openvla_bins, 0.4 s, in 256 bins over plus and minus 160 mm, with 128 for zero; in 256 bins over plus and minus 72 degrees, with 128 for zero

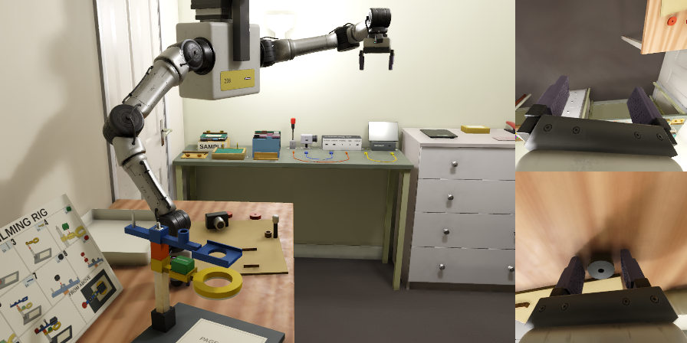R -237 317 1336, 0 96 28, -100 -1 2, 59. L 441 -390 1699, 0 98 20, -93 -8 36, 94. Base. Camera 691, 0 -96 -28

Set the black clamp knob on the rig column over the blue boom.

128 128 128 128 128 128 83 128 128 128 128 128 128 255 128 128 128
